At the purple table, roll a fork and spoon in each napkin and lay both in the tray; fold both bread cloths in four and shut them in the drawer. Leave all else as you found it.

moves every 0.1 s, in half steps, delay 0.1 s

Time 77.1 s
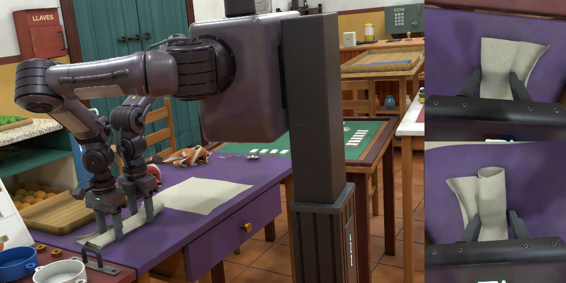C513 R434632584500600500581500442049e471520633 L417632560500600500419500558048e411521500

L502498501500500500497
hold
L502498501500500500497
hold
hold
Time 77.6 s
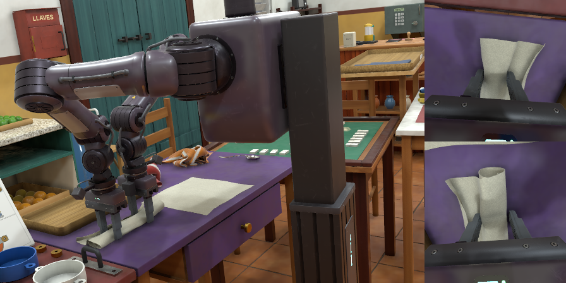C513 R434632584500600500581500442049e471520633 L417632561500600500419501558042e411521500

R503500499500500500497 L503498499499500502497
hold
L503500499500500500497
hold
R502498501499500502497 L502498501500500500497
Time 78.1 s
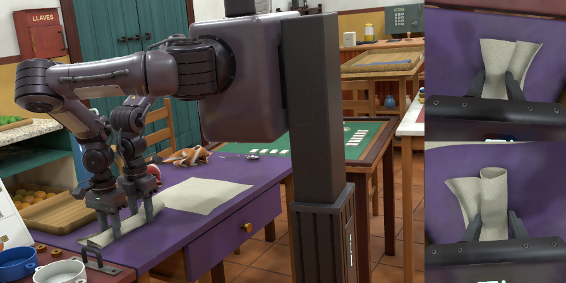C513 R434632584500600500581500442046e471520633 L417632560500600500419500558036e411521500

L502498501
R502498501500500500497
hold
hold
R503500499500500500497 L503498499500500500497
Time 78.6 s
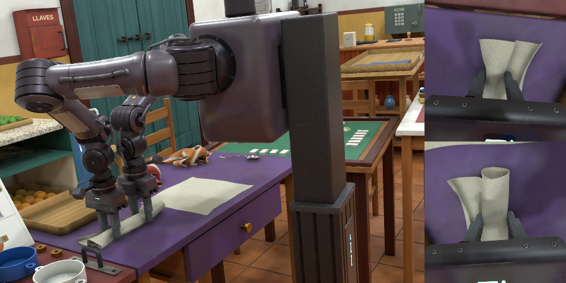C513 R434632584500600500581500442041e472520633 L416632561500600500419500558033e411521500

hold
R504500500500500500497 L502498501500500500497
hold
R502500501 L503500499500500500497
hold
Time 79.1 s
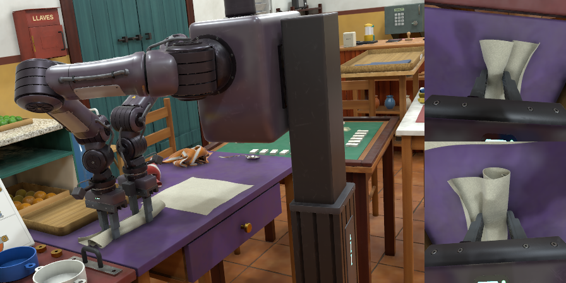C513 R434632584500600500581500442040e472520633 L417632561500600500419500558024e411521500

hold
hold
hold
L502498501
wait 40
L503498499502500501497
hold
hold
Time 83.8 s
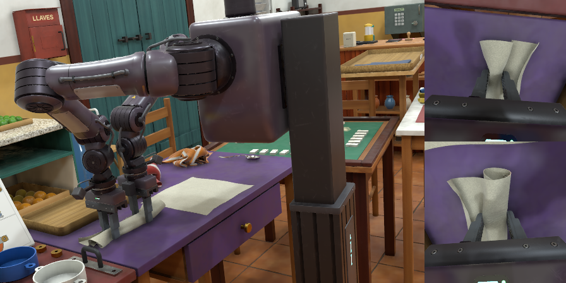C513 R434632584500600500581500442040e471520633 L417632561500600500419500558024e411521499

hold
L502500501497500501497
hold
L503498499500500500497
L503498499
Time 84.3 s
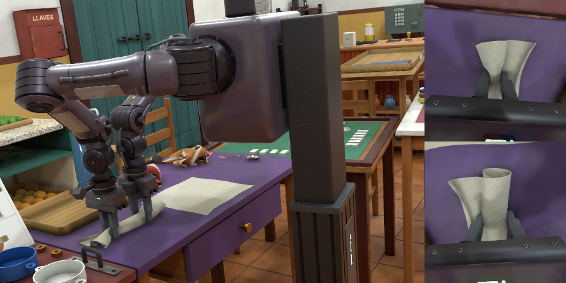C513 R434632584500600500581500442040e471520633 L417632561500600499419500558019e411521500

L502500501500500500497
L502500501
hold
L503498499500500500497
hold
hold
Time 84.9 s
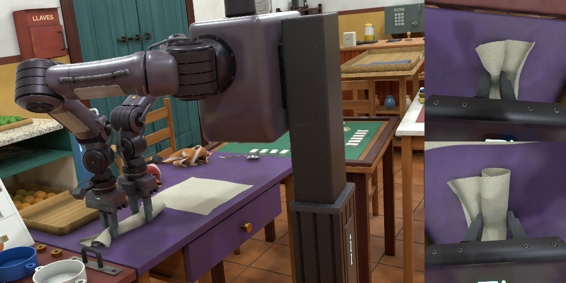C513 R434632584500600500581500442040e471520633 L417632560500600499419500558014e411521500

hold
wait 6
R504492502 L502490501e502492505
R505482503 L503480504e500484504
R505470507499500502497 L502468508502498501497
R503462511 L503460511502498501497
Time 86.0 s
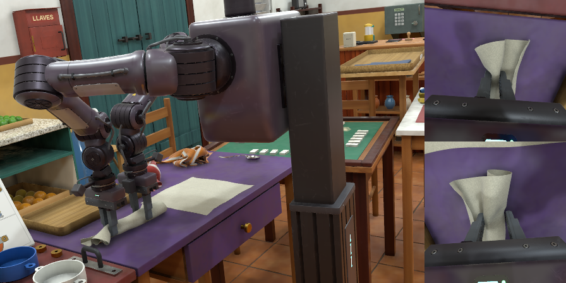C513 R435628585500600500581500442037e472517635 L417628561500600500418500558012e411518500

R501464519497500496497 L499462518497500496500
R496470520 L495470522496500495497
R498486512497502496497 L498486512
L501496503500500500497
R503500499500500500497
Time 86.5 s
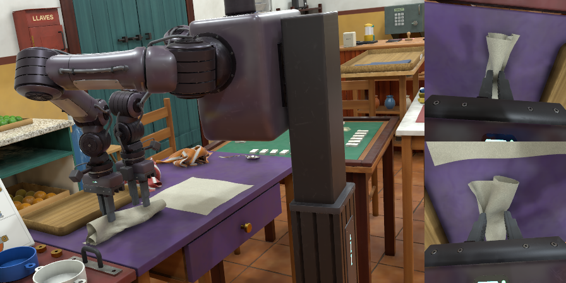C513 R434622589502600498581497441031e475514638 L416622565502600498418503558006e411515502

hold
R503498499500500500497
hold
R502498501500500500497 L502498501500500500507
hold
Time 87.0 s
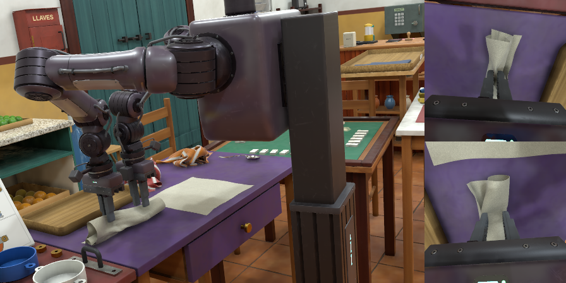C513 R434622589503600498581497441022e475514638 L416622565502600499418503558006e411515502

R503500499500500500497
R503500499
R503498499500500500497
R502498501
R502498501500500500497
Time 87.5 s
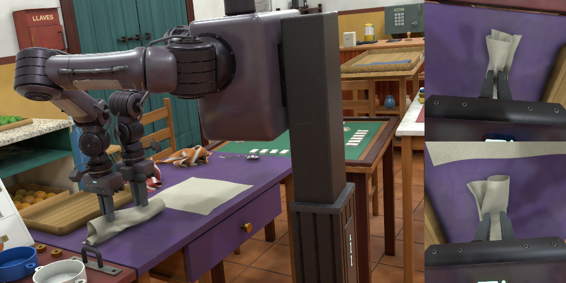C513 R434622589503600498581497441016e475514638 L416622565502600499418502558006e411515502

hold
R503500499499500502497
hold
R502498501500500500497
R502498501500500500523
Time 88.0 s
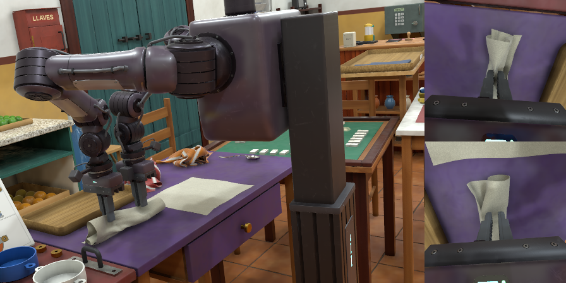C513 R434622589502600498581497441004e475514638 L416622565502600499418502558006e411515502

R503496499502500501500 L502506501
R504494500502500501540 L500512500
R506488501501500503540 L499522502501500503500
R508486502503500504540 L498530504503500504500
R508488502503500504540 L496526503503502504500
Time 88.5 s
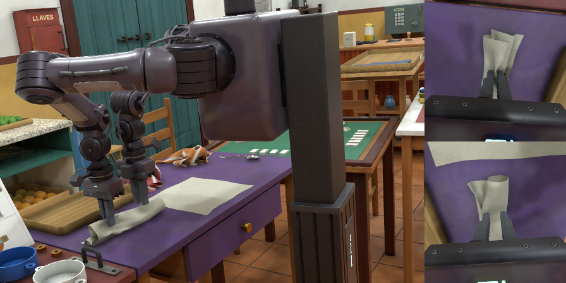C513 R435621589501600499581499441025e475513638 L415626565501600499418502558006e411517503

R506490501502500501527 L497520501
L500510500
hold
R503498499
hold
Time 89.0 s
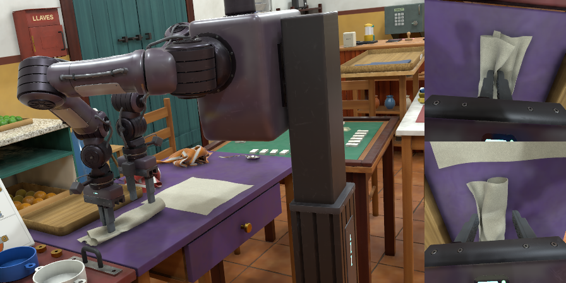C513 R436619589500600500581500441060e476512639 L415630565500600500419500559006e411520503

hold
hold
L502500501500500500534
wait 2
L503498499
hold
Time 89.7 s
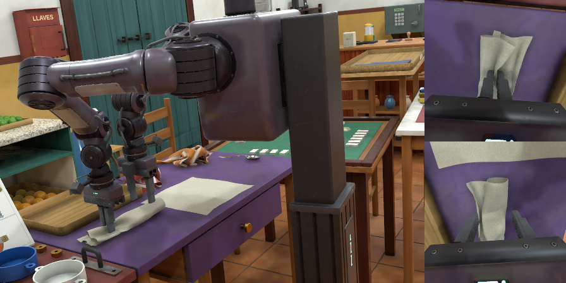C513 R436619589500600500581500441060e476512639 L415630565500600500419500559006e411520504

hold
hold
hold
hold
hold
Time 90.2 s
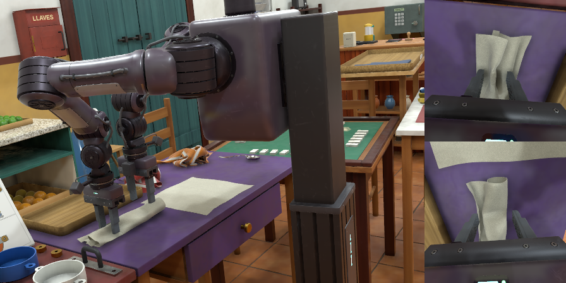C513 R436619589500600500581500441060e476512639 L415630565500600500419500559040e411520503

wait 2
L501484498
R503498499499498502504 L500466496
R500498496 L496446491
R496498491 L492436482
R492498482 L482440463e503458456
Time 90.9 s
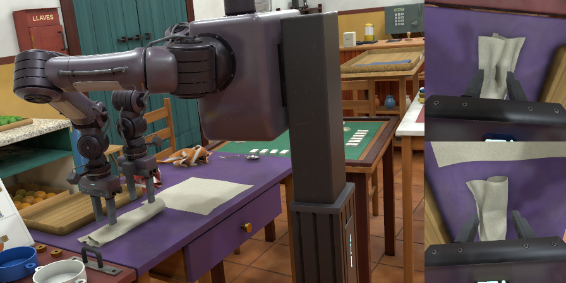C513 R435619589500600500581500442060e476512639 L414621564500600500419500559040e411516500

R485498473 L469450444
R481498469 L462454436
R481500469 L461458433
R482500470 L463462434
R483500473 L466464441499500502500
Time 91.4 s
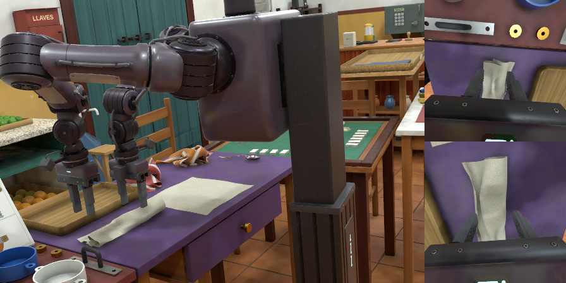C513 R430619581500600500582500442064e472514633 L404608548500600500419500558040e413508484

R488498480 L475472454
R493498487 L484480471
L493490485
hold
hold
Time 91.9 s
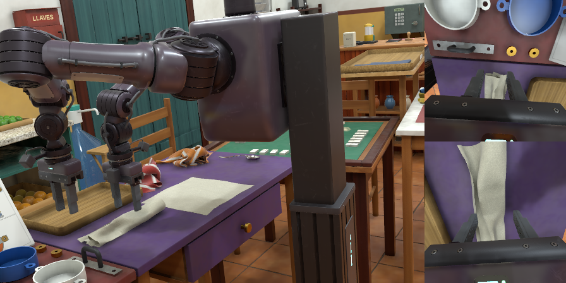C513 R427619577500600500581500442064e469515628 L398603539500600500419500558040e416506473

R502498501 L504498502
R500500500
R499506497e495500488
R499514497500500500496
R496524495
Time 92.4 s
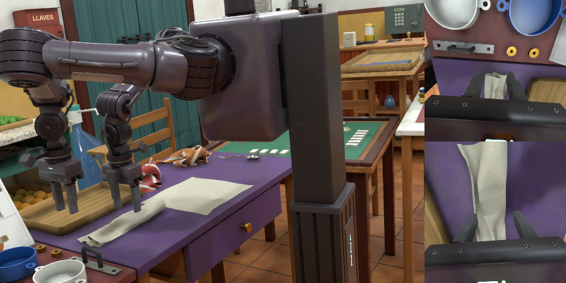C513 R426620576500600500581500442064e469515627 L398603539500600500419500558040e416506473

R494536494
R498540495
R499538497502500501500
R502528501
R503518499
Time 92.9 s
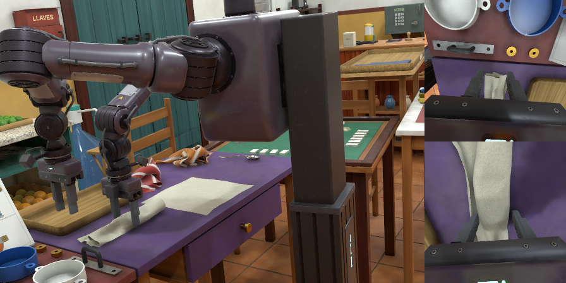C513 R425631575500600501581500442060e467522623 L398603539500600500419500558040e416505473

R503508499
hold
R504500502
hold
hold
R502498501
R502498501500500500490
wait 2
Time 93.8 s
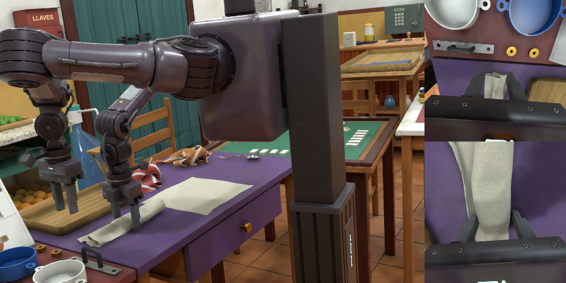C513 R425632575500600501581501442059e467523622 L398603539500600500419500558040e416506473

hold
R502498501500500500490
hold
hold
hold
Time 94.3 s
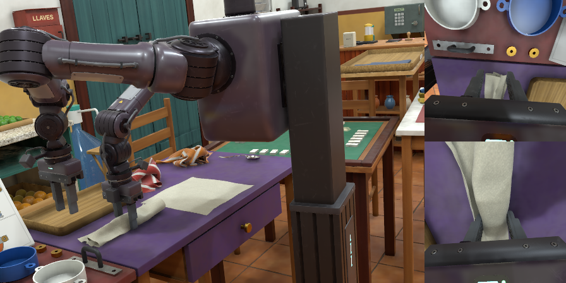C513 R425632575500600501581500442040e467523622 L398603539500600500419500558040e416506473

R504498500500500500490
hold
hold
hold
R502500501500500500490
hold
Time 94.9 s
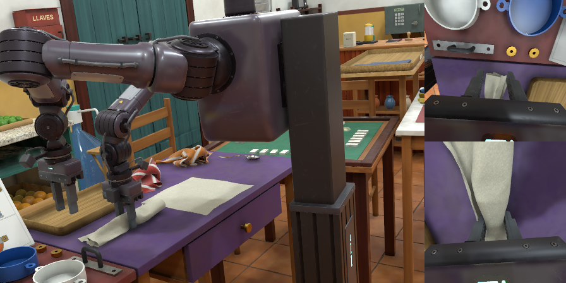C513 R425632575500600501581500442030e467523622 L398603539500600500419500558040e416506473

hold
hold
R504498502499500502490
hold
hold
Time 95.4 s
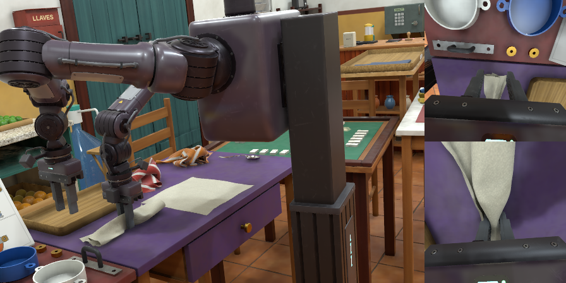C513 R425632575500600501581500442011e467523622 L398603539500600500419500558040e416505473

hold
R503498499500500500494
R503498499500500500494
R503498499500500500495
R502498501500500500495
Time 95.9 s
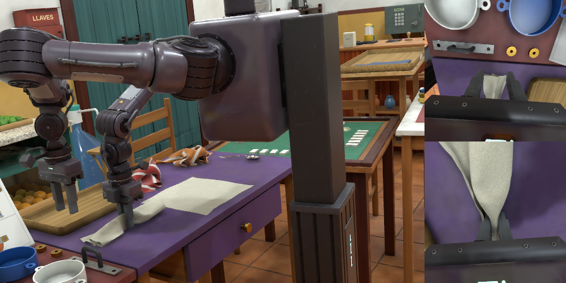C513 R425632575500600500581501442010e467523622 L398603539500600500419500558040e416506473

R502500501500500500495
hold
hold
hold
hold
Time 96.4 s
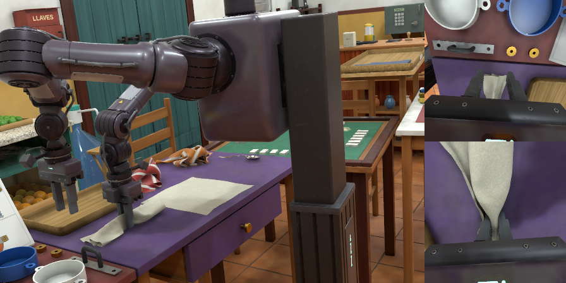C513 R425632575500600501581500442010e467523622 L398603539500600500419500558040e416505473

hold
R504492502
R505482503
R504472505
R505464507498502499500
R502464513e505476512
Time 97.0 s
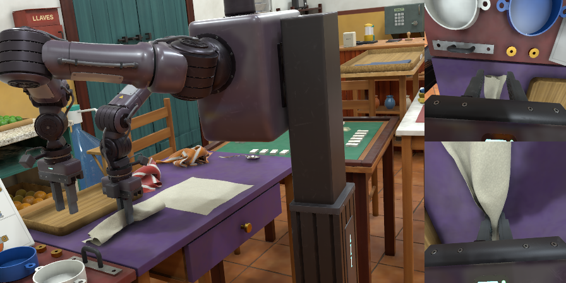C513 R425627576500600500581500441010e468520625 L398603539500600500419500558040e416506473

R501466519497500496500e506476515
R497470526496500495500e507482515
R496476532496500495500
R494480536497500494500
R492482535497500494500
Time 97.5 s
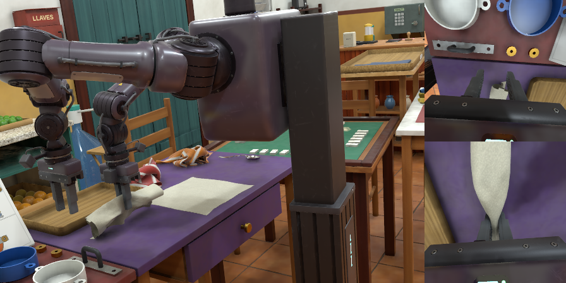C513 R424620582504600497581495441010e470515629 L398603539500600500419500558040e416505473

R488488534497500494500
R485496535497500494500
R484500534496500495500
R485500531496500495500
R489498524497500496500
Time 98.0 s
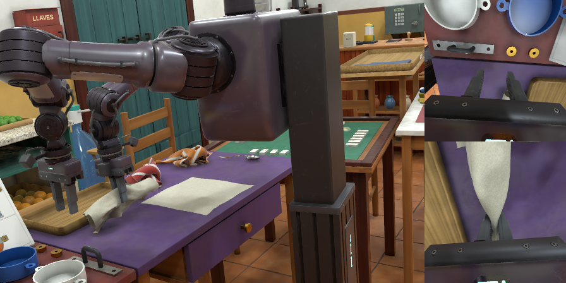C513 R420619592510599493580488442010e471514631 L398603539500600500419500558040e416505473

R494498515499500497500
R498498508
hold
hold
hold
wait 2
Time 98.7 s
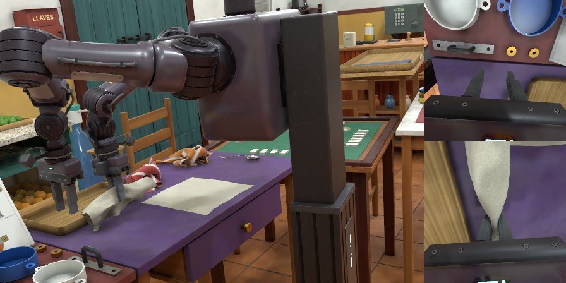C513 R418619595511599492580486442010e470515630 L398603539500600500419500558040e416505473

R506498501
hold
R504498502
hold
hold
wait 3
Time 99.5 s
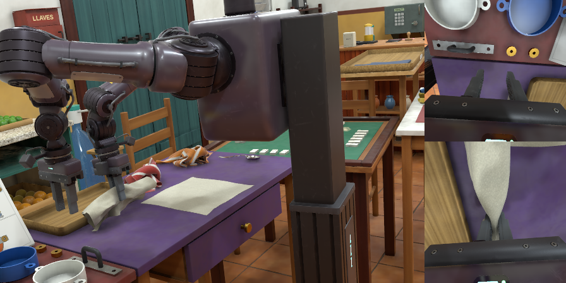C513 R418619595511599492580486442010e470515631 L398603539500600500419500558040e416505473

hold
L500500504504500497503
L496502511508500493511
L491506516515500490500
L488510521518500487520
L487512525521500486500
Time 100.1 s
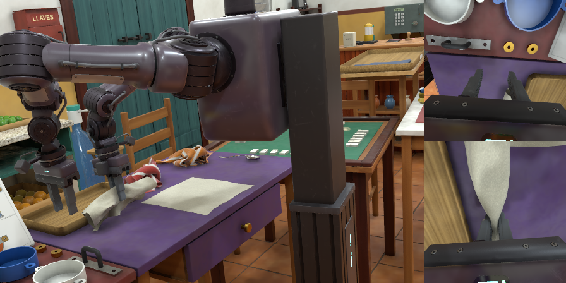C513 R418619595511599492580486442010e470515631 L396605542507599510419500558059e416508471

L486510526522500485509
L487510527522500485500e496512503
L487510527522500485508
L486508526521500486500
L488508523521500486503
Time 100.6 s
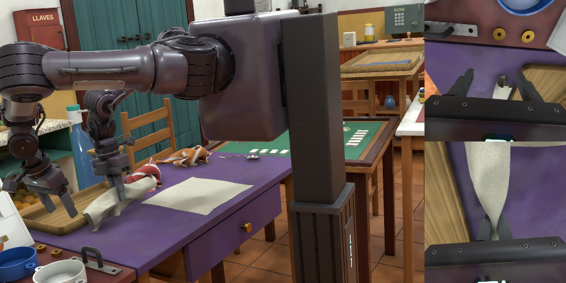C513 R418619595511599492580486442010e471515631 L392608549521594528419500558076e416512471

L492506519516500488500
L495502513510500494500
L499500506505500498500
hold
hold
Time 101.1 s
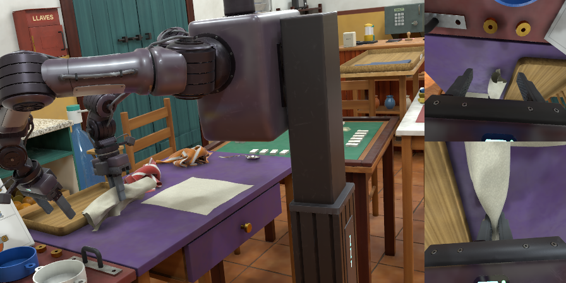C513 R418619595511599492580486442010e471515631 L389609552527588538419500558079e415515472

hold
L504498502
R501498503
R494498506
R487496511
R481494517
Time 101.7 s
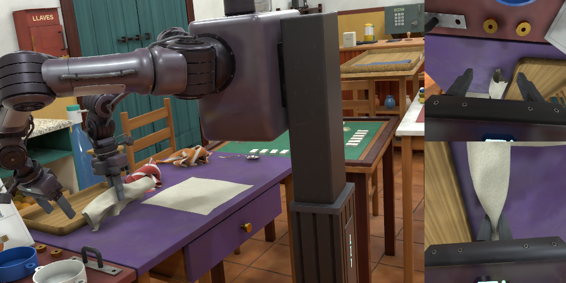C513 R417619596511599492580486442010e470515630 L389609553527588538419500558079e415516472

R474494522
R471494523499498502500
R469496524
R469500524503500504500
R470500525
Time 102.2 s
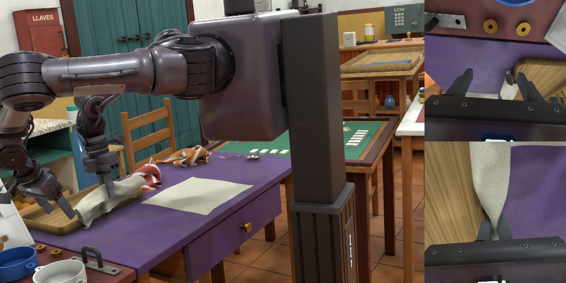C513 R408618603510599492581487442010e468517625 L389609553527588538419500558079e415516472

R470500525503500504500
R470502525503500506500
R471508523503500506500
R477516522504500505500
R481522519504500505500
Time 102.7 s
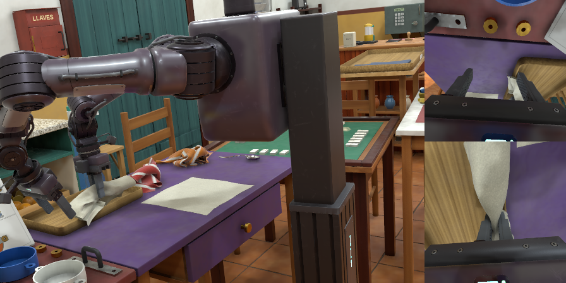C513 R399621609507600495581492442010e465521618 L389609553527588538419500558079e415515472

R482526515503500506500
R485528515
R488526514503502504500
R491516509
R499508506
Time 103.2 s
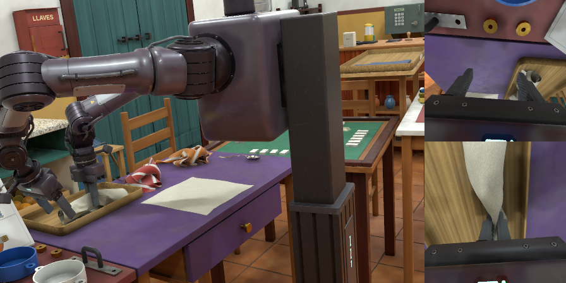C513 R394628613503600497581496441006e464529611 L389609553527588538419500558079e415515472

R504502502501498503490
hold
R507496504500500500500
hold
hold
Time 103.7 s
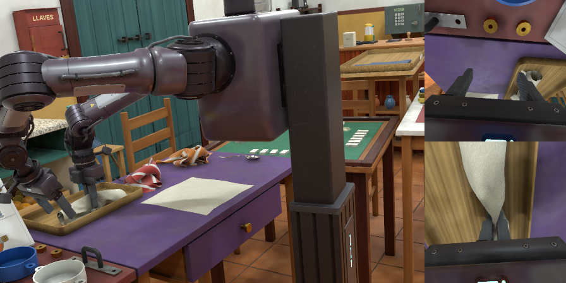C513 R393628613503600498581496442005e464532609 L389609553527588538419500558079e415515472

hold
R509498500
hold
hold
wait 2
R509496500
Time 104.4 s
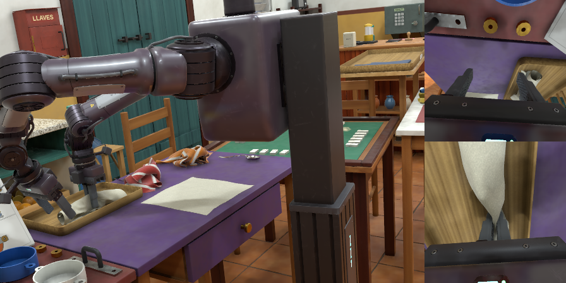C513 R393629613503600498581496442005e464531609 L389609553527588538419500558079e415515472

R512496500
hold
hold
hold
hold
R506500501
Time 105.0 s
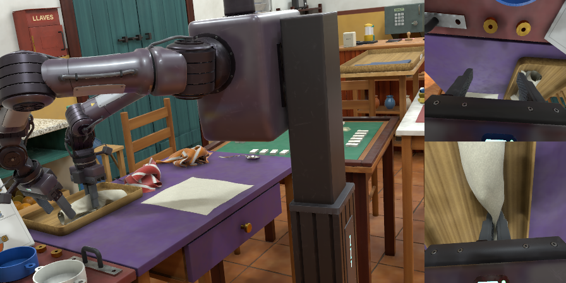C513 R393628613503600498581496442005e464531610 L389609553527588538419500558079e415515472

R506502501
R506504501
R508506502
R505506503501500503500
R507496499500500500500
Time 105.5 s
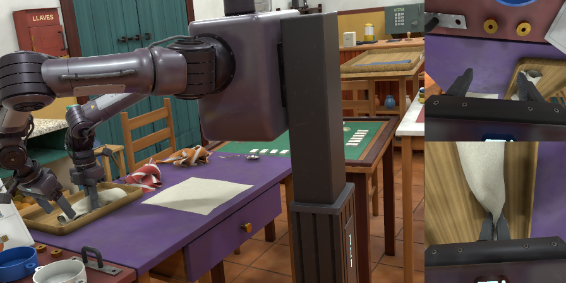C513 R393630613502600498581497442005e464532609 L389609552527588538419500558079e415515472

R509494500500500500500
hold
hold
hold
hold
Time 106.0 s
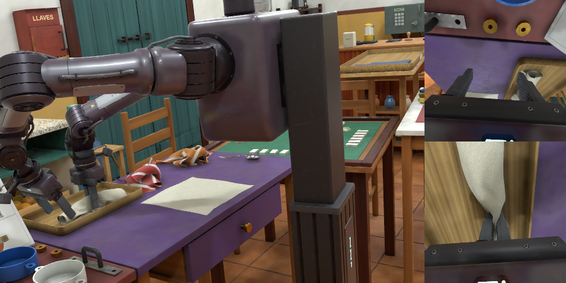C513 R393629613502600498581497442005e464532609 L389609553527588538419500558079e415516472

hold
hold
hold
R509498500500500500530
hold
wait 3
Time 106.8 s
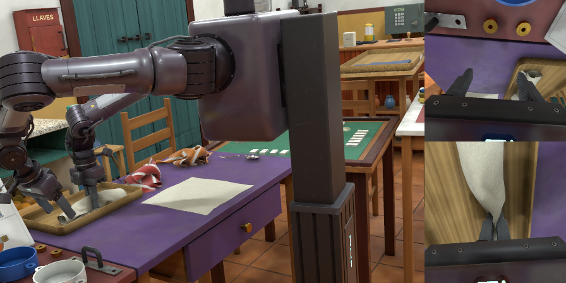C513 R393629613502600498581497442015e464532609 L389609553527588538419500558079e415515472

hold
hold
hold
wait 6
R508488502501502503500
R511474501
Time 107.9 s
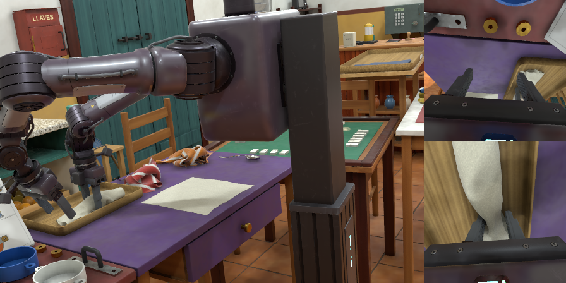C513 R393629613502600499581498442035e464530611 L389609553527588538419500558079e415516472

R515460501501500503500
R521450500503500504500
R530448496
R541452493
R546460491
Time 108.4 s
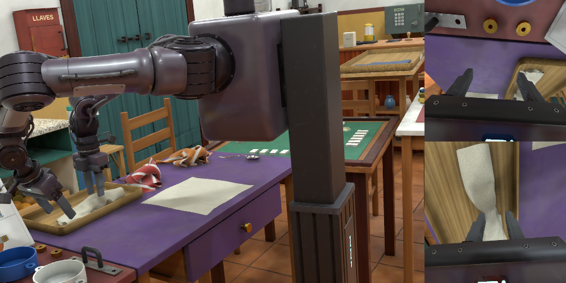C513 R399616612499600500581501441035e468517625 L389609553527588538419500558079e415516472

R547464489
R537474491
R528482495
hold
R505496498
